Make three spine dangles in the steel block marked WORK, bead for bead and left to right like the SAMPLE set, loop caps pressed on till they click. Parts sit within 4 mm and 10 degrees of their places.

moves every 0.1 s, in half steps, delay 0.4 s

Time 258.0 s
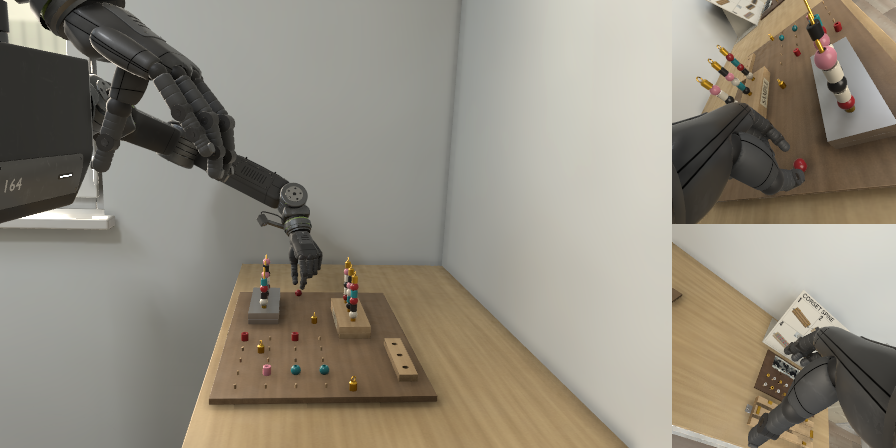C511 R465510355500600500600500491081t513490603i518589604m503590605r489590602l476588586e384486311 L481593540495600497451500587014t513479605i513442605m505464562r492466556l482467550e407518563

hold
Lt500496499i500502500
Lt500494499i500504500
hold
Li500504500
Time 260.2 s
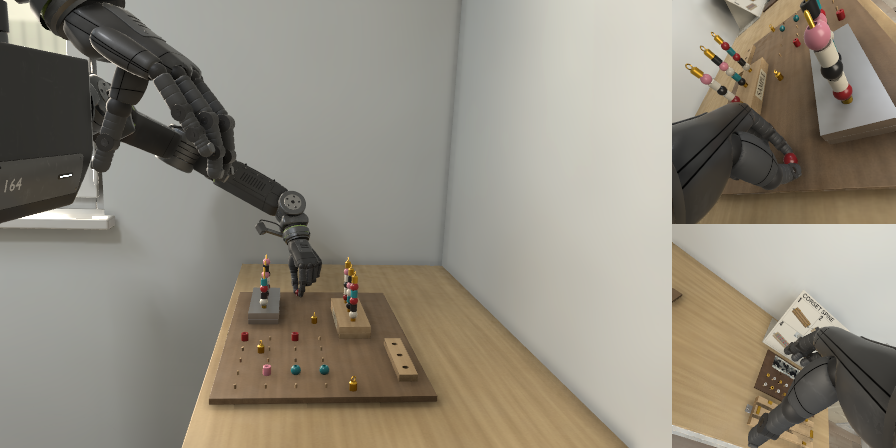C511 R465510355500600500600500491081t513490603i518589604m503590605r489590602l476588586e384486311 L480597540495600497448500586004t513472605i513449606m506463558r491466551l482467547e407520562

L475452459515514460500
L475454459515516458500
L475456457515516456500
L475458459515516456500
L475460459515514456500
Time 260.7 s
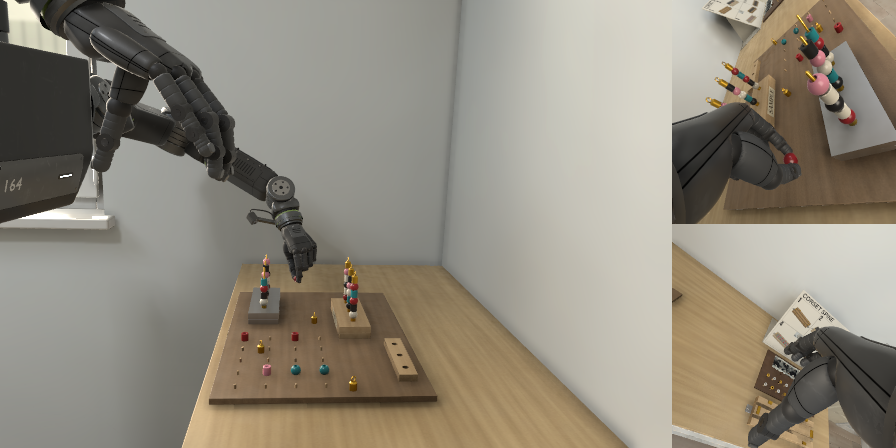C511 R465510355500600500600500491081t513490603i518589604m503590605r489590602l476588586e384486311 L479587537511599503453502588004t513472605i513449606m506463558r491465551l482467547e402510566

L475462459515514456500t501495498
L477464459517514456500
L477468459517516456500
L476470455517516456500
L474470451515516456500
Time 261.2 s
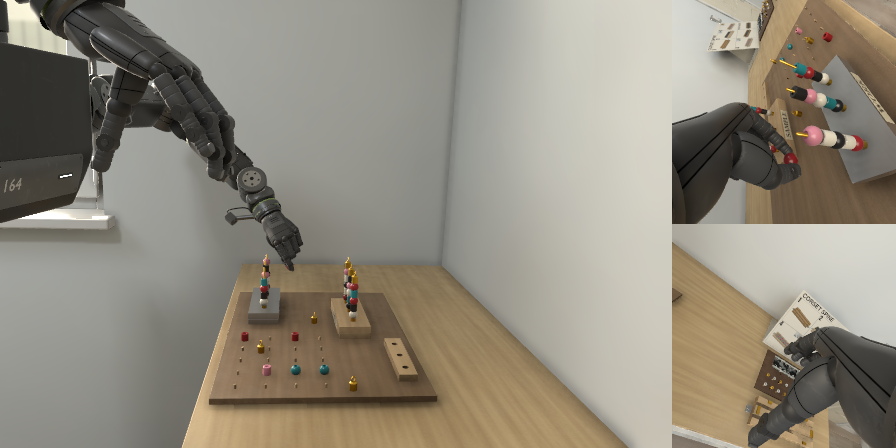C511 R465510355500600500600500491081t513490603i518589604m503590605r489590602l476588586e384486311 L475578528541590511464505593004t513472605i513449606m506463558r491465551l482467547e396496568

L471472445515516456500
L471476443515516456500
L471480443517516456500
L473484443517516456500
L473488447517514458500
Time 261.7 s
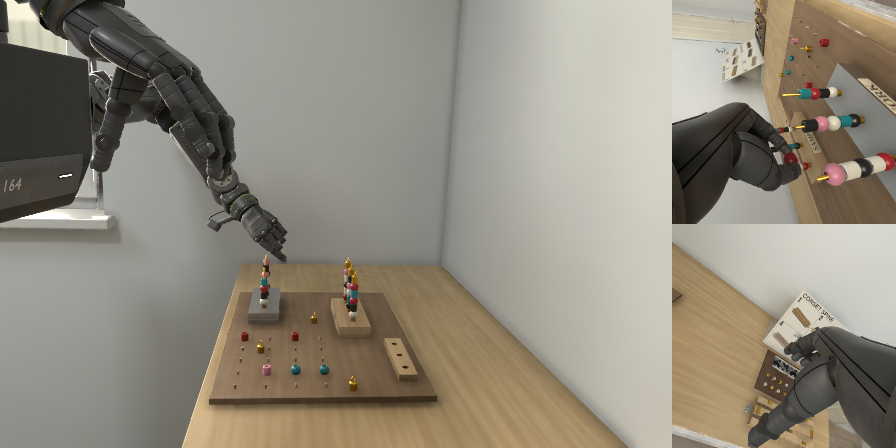C511 R465510355500600500600500491081t513490603i518589604m503590605r489590602l476588586e384486311 L471572520568571515475503597004t513472604i513449606m506463558r491465551l482467547e391491568

L474492451515514458500
L479500458512512466500
L484510470507508477500
L490516481504506487500
hold
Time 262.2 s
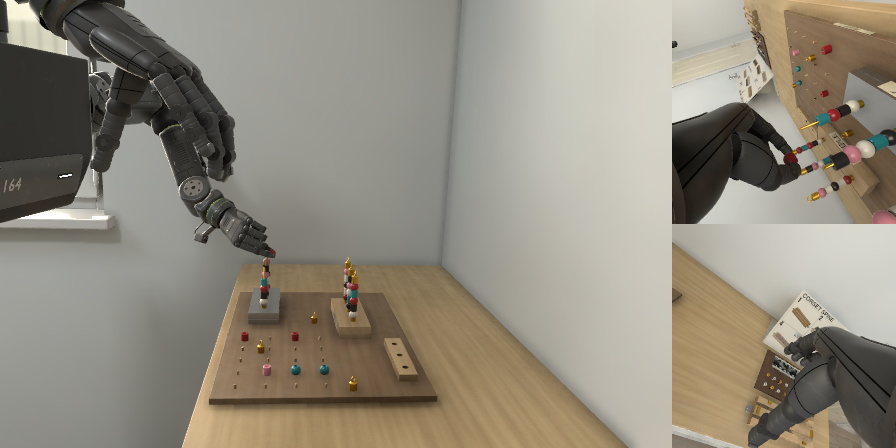C511 R465510354500600500600500491081t513490603i518589604m503590605r489590602l476588586e384486311 L467567508588545514486497599004t513472604i513448606m506463558r491465551l482467547e392493568

hold
hold
hold
L498508500
L498514502
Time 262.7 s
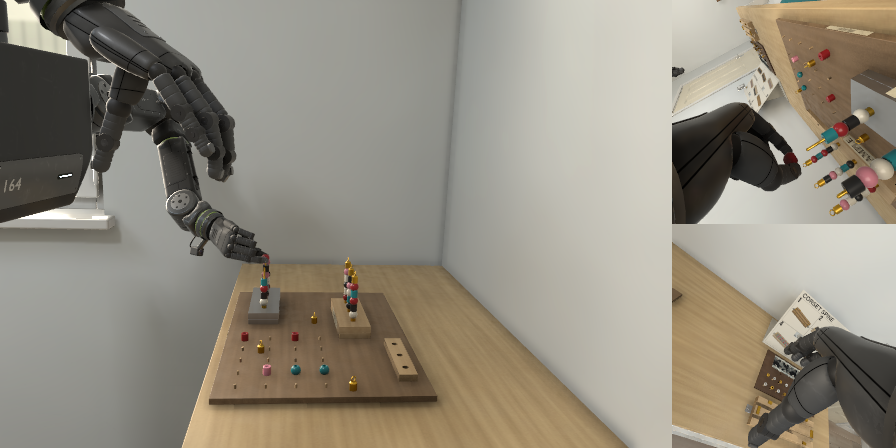C511 R465510354500600500600500491081t513490603i518589604m503590605r489590602l476588586e384486311 L465568503594532511490494599004t513472604i513448606m506463558r491465551l482467547e394500568

L498520502
L498518502
L498518500
L498520500t501496499
L498524500
L498528500
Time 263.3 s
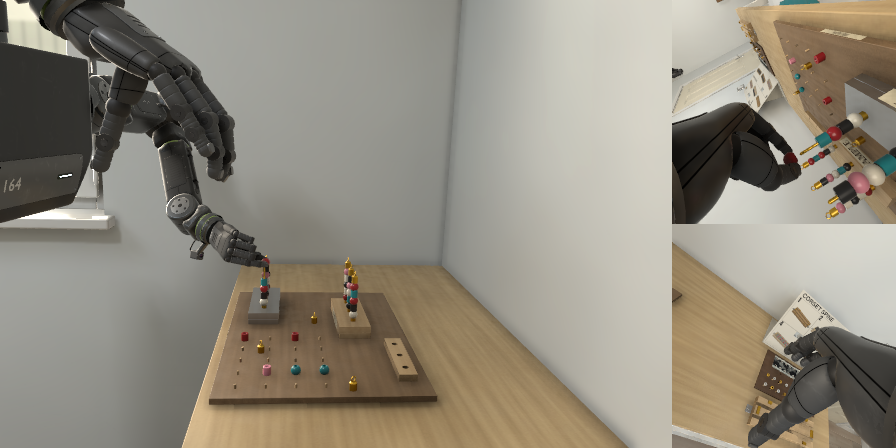C511 R465510354500600500600500491081t513490603i518589604m503590605r489590602l476588586e384486311 L465570503594532511491494599004t513472604i513448606m506463558r491465551l482467547e395501568

hold
L498512500
hold
hold
hold
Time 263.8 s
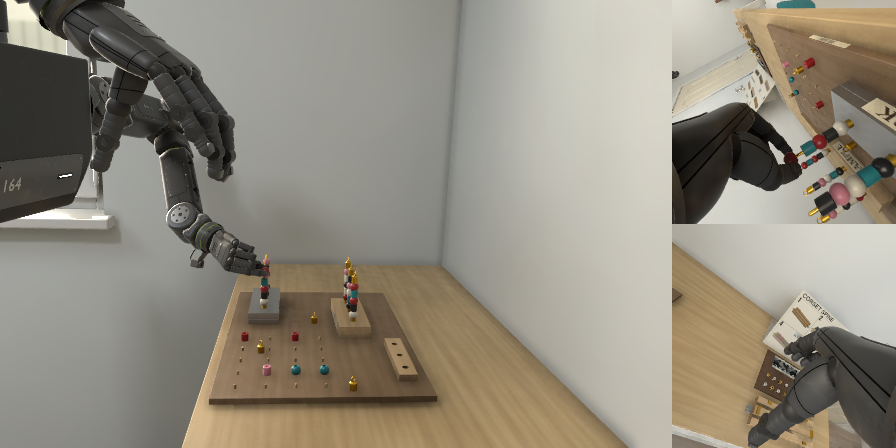C511 R465510354500600500600500491081t513490603i518589604m503590605r489590602l476588586e384486311 L465576503594532511491494599004t514472604i513449606m506463558r491465551l482467547e396505568

Lt500497500
Lt500499500i500501500
Lt500501500i500499500
Li500498500
Lt500502500i500498500
Lt500502500i499497500
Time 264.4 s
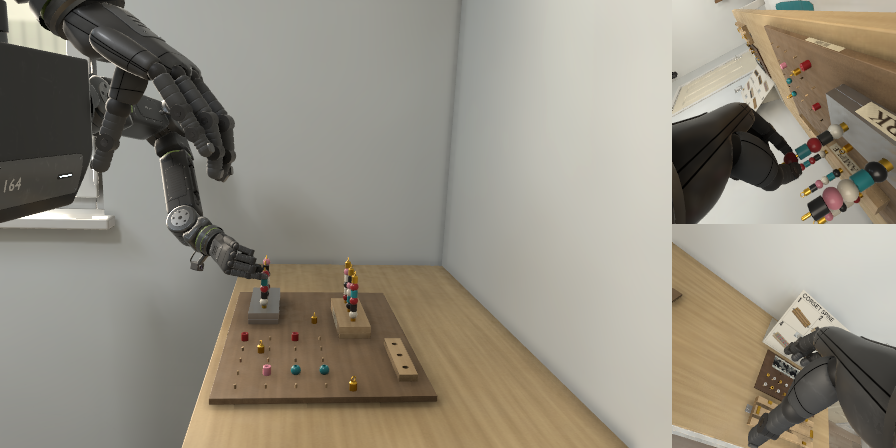C511 R465510354500600500600500491081t513490603i518589604m503590605r489590602l476588586e384486311 L465577503594532511491494599004t514472604i513449606m506463558r491465551l482467547e396506567

Lt500504500i499496500
Lt500503500m500500502r500500502l500500501
Lt499502500i500498499m500501503l501501502
hold
L496498499m500500502r500500502l500500501
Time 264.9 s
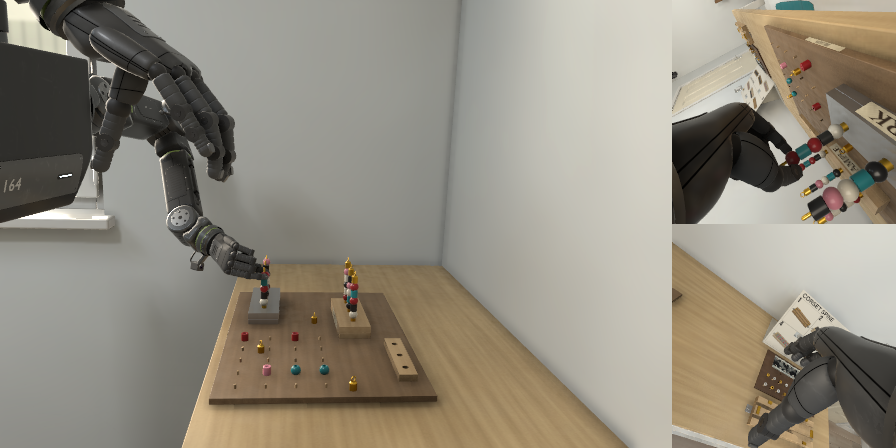C511 R465510354500600500600500491081t513490603i518589604m503590605r489590602l476588586e384486311 L465577503594532511491494599007t514475604i513446606m506463558r491465551l482467547e396506567

L484492498m500500502l500500501
L469484498l500500501
L462472503499498506500m500500501
L467462510498496514500r500501501l500500501
L485454522493496527500
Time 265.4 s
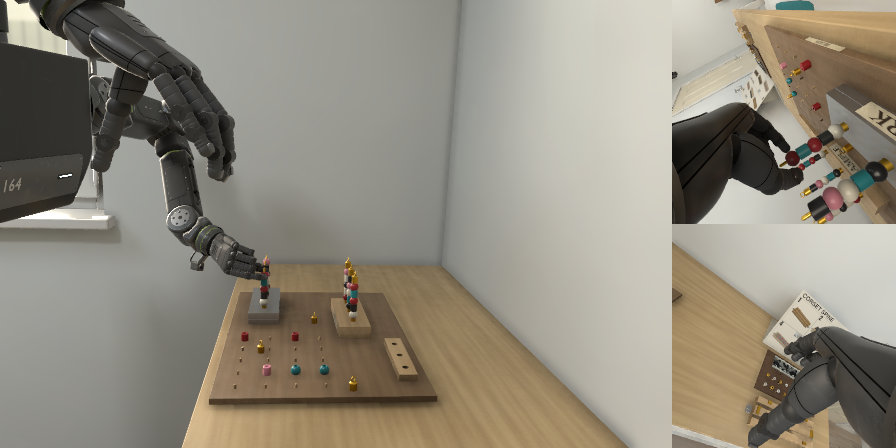C511 R465510354500600500600500491081t513490603i518589604m503590605r489590602l476588586e384486311 L465577503594532511491494599011t513478604i513443605m506464561r491466554l482467549e396506567

L506448532491494537500e462418501
L519448542489494546500e457420495
L526452545490492548500
L526458547490492550500
L526466545490492548500
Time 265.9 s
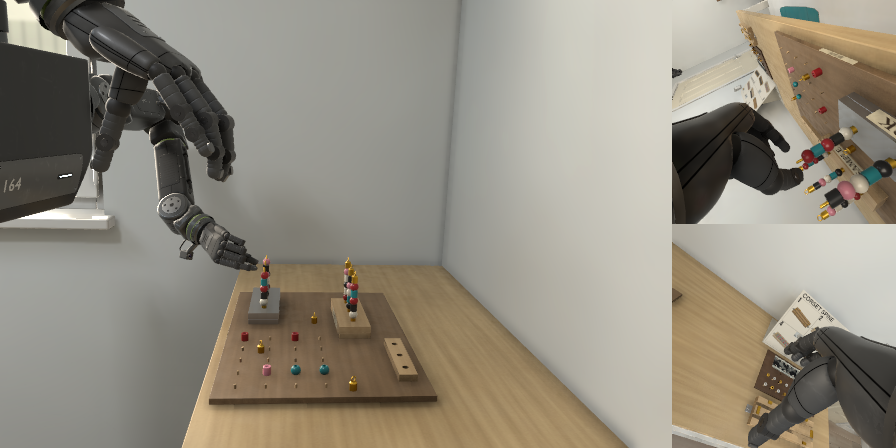C511 R465510354500600500600500491081t513490603i518589604m503590605r489590602l476588586e384486311 L459571504591539512490495599011t513478604i513443605m506464562r491466555l482467550e393498568

L523476541488492548500
L522484534488492548500
L520488530488492548500
L520492528490494550500
L520494530490494548500
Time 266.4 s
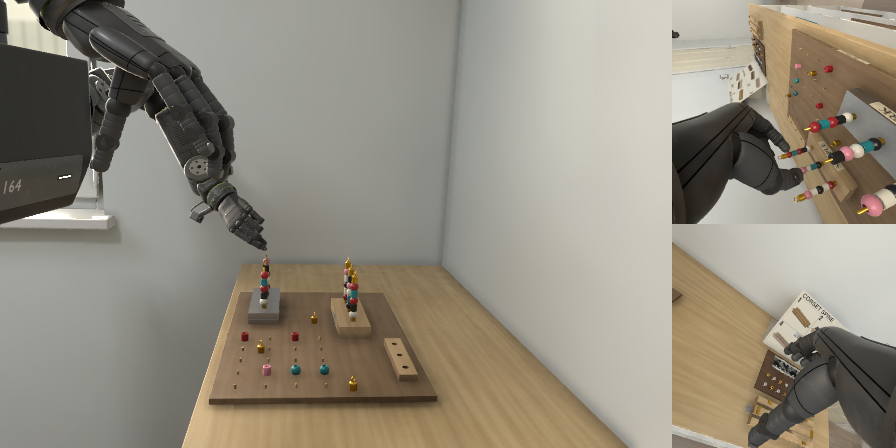C511 R465510354500600500600500491081t513490603i518589604m503590605r489590602l476588586e384486311 L463564513573568512486498599012t513478604i513443605m506464562r491467556l482467550e387483567

L522496532490492550500
L522498534490492548500e540516499
L523500536490492548500
L522502534489492546500
L520502532491494543500
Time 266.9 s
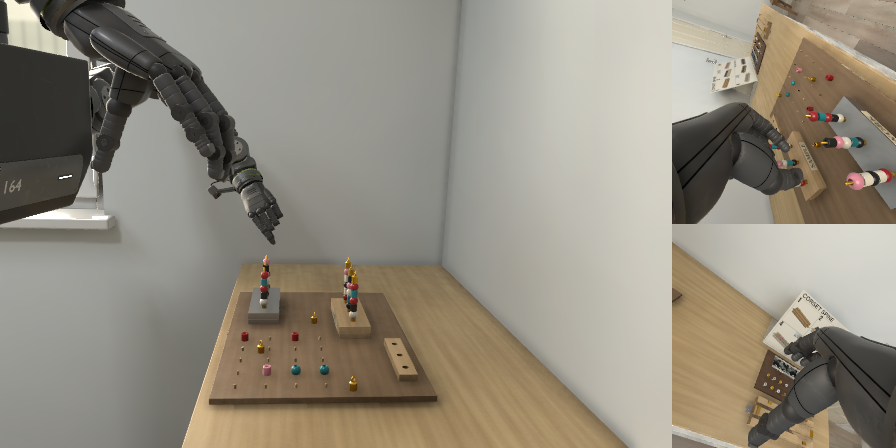C511 R465510354500600500600500491081t513490603i518589604m503590605r489590602l476588586e384486311 L467562519548587509482500598012t513478604i513443605m506464562r491467556l482467550e392477565

L515502524492494537500
L510502519495496527500
L504500514498496514500
L501500508499498506500
L498498502
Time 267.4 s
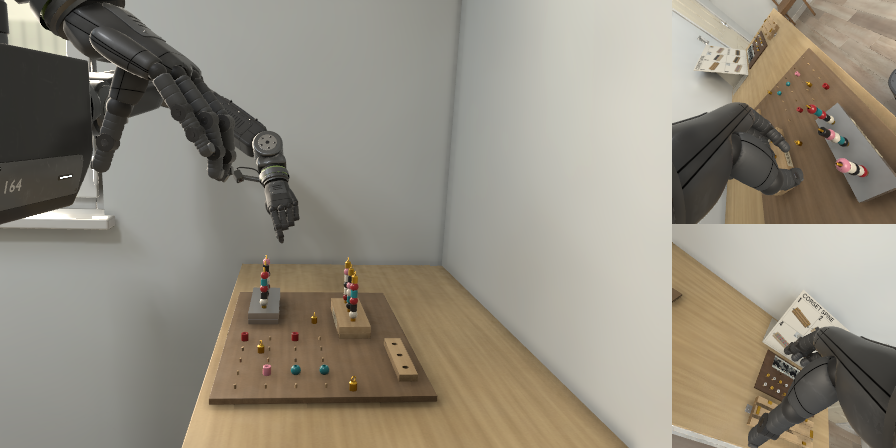C511 R465510355500600500600500491081t513490603i518589604m503590605r489590602l476588586e384486311 L471563526513599503476500597012t513478604i513443605m506464562r491467556l482467550e400484566

hold
hold
hold
Lt500501500i500499501m499499501
Lt500508501i500491502m499499509
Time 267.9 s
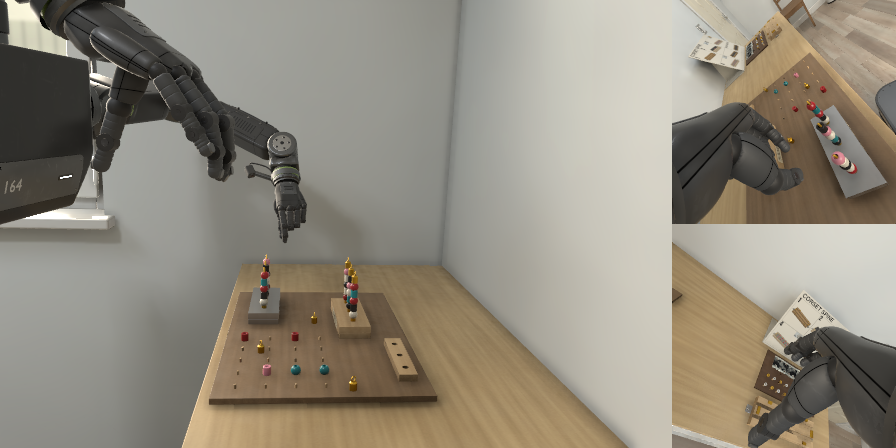C511 R465510355500600500600500491081t513490603i518589604m503590605r489590602l476588586e384486311 L472563529500600500474500597012t513478604i513443605m506464562r491467556l482467550e402491566

Lt500519502i502481502m498488530
Lt500527500i505474499m498469540
Lt500525497i505478497m499451532
Lt500516497i506486497m501462515
Li503494498m502476502
Lm502489499
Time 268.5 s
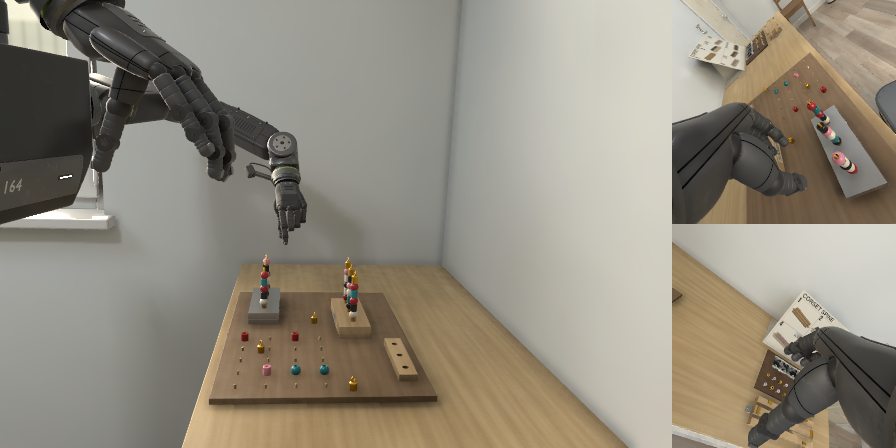C511 R465510355500600500600500491081t513490603i518589604m503590605r489590602l476588586e384486311 L472563529500600500474500597032t512490606i514429608m504460582r491467556l482467550e402491566

hold
hold
L496486499
L496472500
L496452500
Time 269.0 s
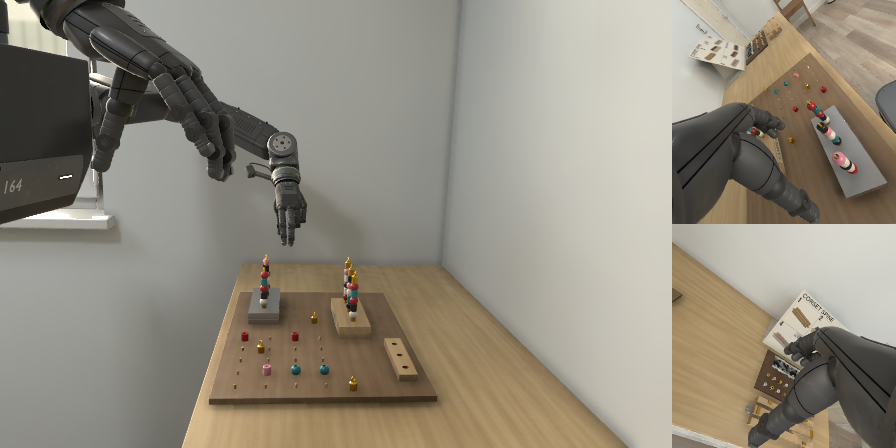C511 R465510355500600500600500491081t513490603i518589604m503590605r489590602l476588586e384486311 L472563529500600500474500597080t512510603i520411604m505412605r491467556l482467550e402491566

L496438500e493456495
L496440499e495458495
L496450499e495464495
L496468500
hold
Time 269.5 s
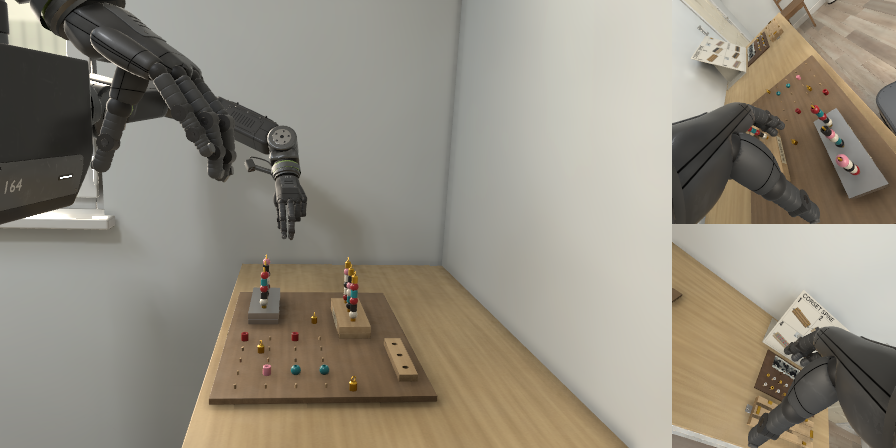C511 R465510355500600500600500491081t513490603i518589604m503590605r489590602l476588586e384486311 L472558529500600501474500597080t512510603i520411604m505411605r491467556l482467550e401489566

hold
L498498500
hold
hold
hold
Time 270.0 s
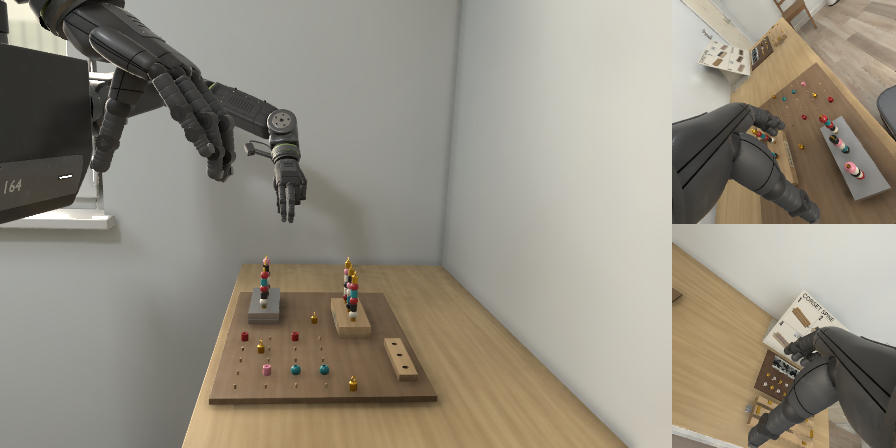C511 R465510354500600500600500491081t513490603i518589604m503590605r489590602l476588586e384486311 L472551529500600500474500597080t512510603i520411604m505411605r491467556l482467550e400483565

L496500502500498500500e496508502
L497504504498494500500e489526507
L499508504494492501500e489544509
L502514498492490503500e491566511
L510518487490490503500e495586511
L520522467490492503500e511606505
L532522446492496503500e530612494
L545516426494500503500e554608481
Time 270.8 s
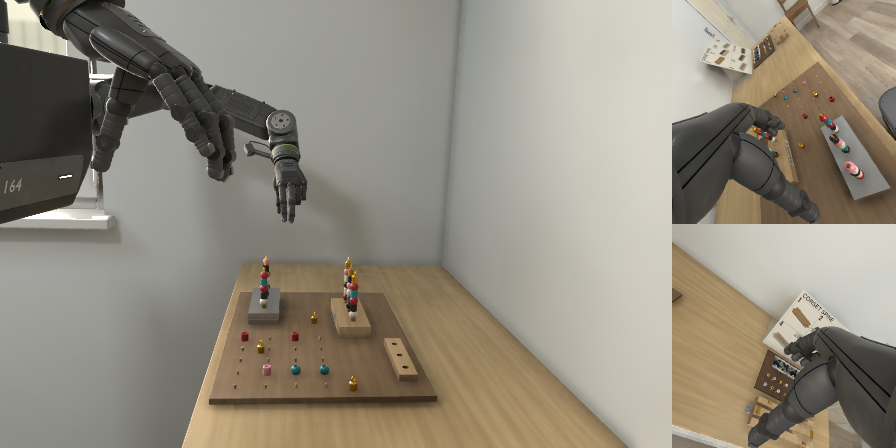C511 R465510354500600500600500491081t513490603i518589604m503590605r489590602l476588586e384486311 L472551529500600500473500596080t512510603i520411604m505411605r491467556l482467550e399486566

L555504409500504502500e575590471
L562490400504508500500e586568463
L560480398508510497500e590548459
L553472409509510493500e585532457
L541470426509508493500e570516463
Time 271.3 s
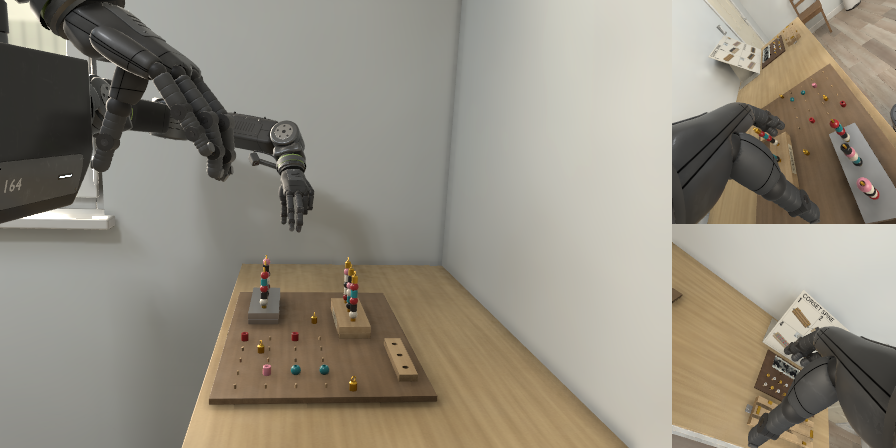C511 R465509355500600500600500491081t513490603i518589604m503590605r489590602l476588586e384486311 L476555524498600493467506594080t512510603i520411604m505411605r491467556l482467550e402505566

L528476448507506493500e549506474
L515484472
L504492487502500498500
hold
hold
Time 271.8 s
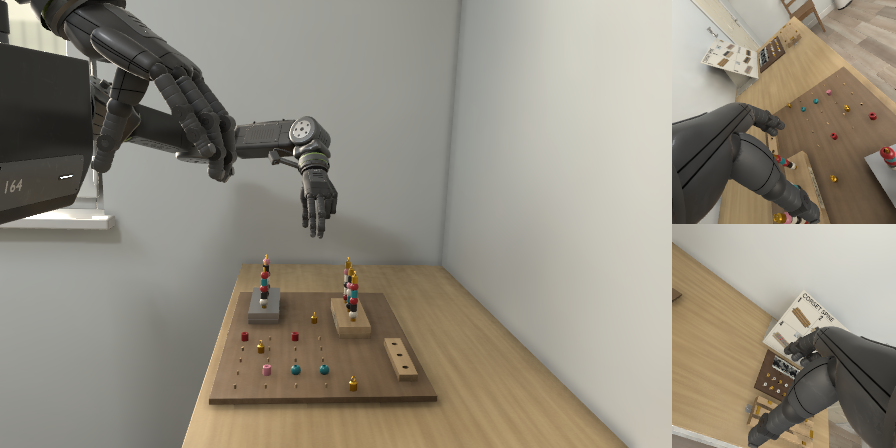C511 R465510354500600500600500491081t513490603i518589604m503590605r489590602l476588586e384486311 L489552504498600498473502596080t512510603i520411604m505411605r491467556l482467550e419516559

L498500500
hold
hold
Lt500499500i500502501m500502500
Lt500494501i500511501m500507500
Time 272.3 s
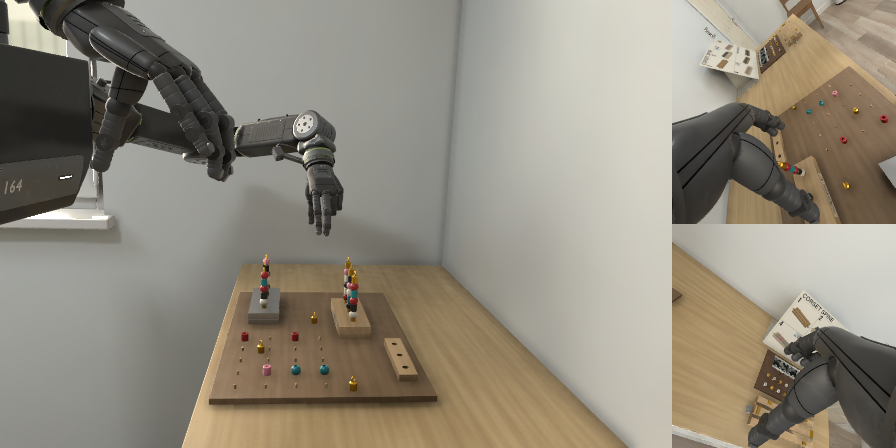C511 R465510354500600500600500491081t513490603i518589604m503590605r489590602l476588586e384486311 L491550500500600500474500597080t512510603i520411604m505411605r491467556l482467550e423516557

Lt500489501i500516501m500513500
Lt500485501m500513500
Lt500487500i500511500m500513500
Lt500488500i500512500m500512500
Lt500487500i500512500m500512500
Lt500487500i500512500m500512500
Lt500489500i500505500m500510500
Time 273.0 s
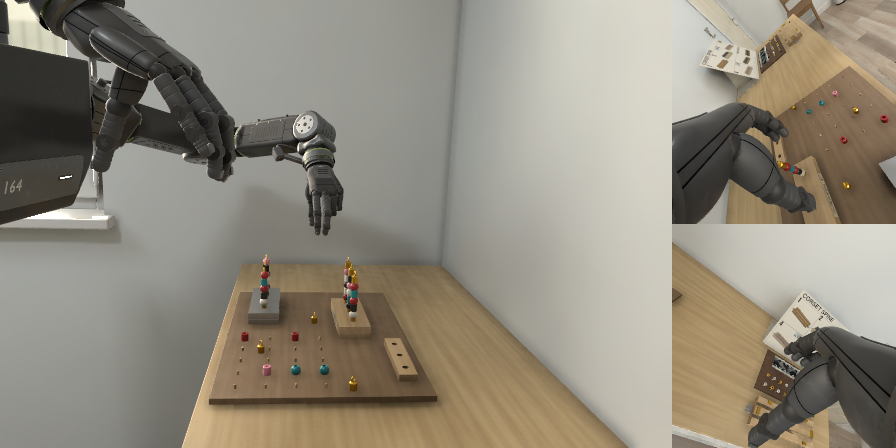C511 R465510354500600500600500491081t513490603i518589604m503590605r489590602l476588586e384486311 L491551500500600500474500597063t513500605i520426605m505422605r491467556l482467550e422516557

Lt500497500i500504500m500505500
Lt500497500m500503500
Lt500497499i500504499m500502499
Lt500500499i500501500m500501500
Lt500496499i500502500m500502500
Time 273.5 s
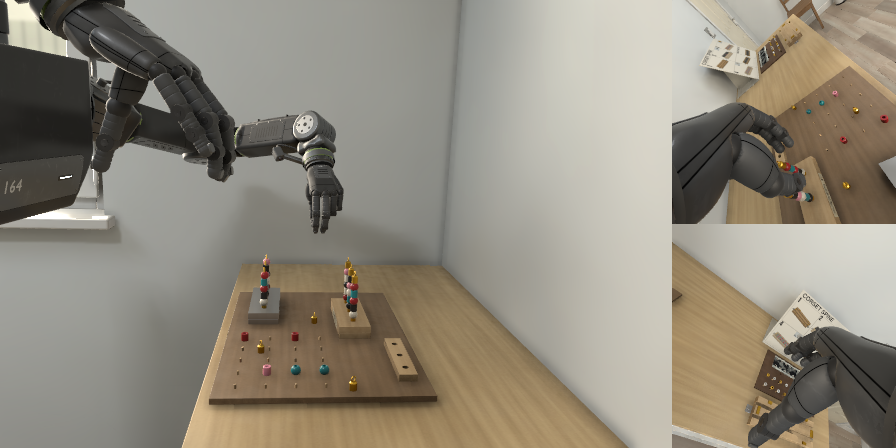C511 R465510354500600500600500491081t513490603i518589604m503590605r489590602l476588586e384486311 L491551500500600500474500597030t513483605i520441605m505439605r491467556l482467550e422516557

Lt501488497i500505499m500505499r500500498l501500498
Lt502479494i499510497m499509497
Lt500503501i500498500m500498500r500499500l501500500
Lr500500501l500500501
hold
Lm500498501
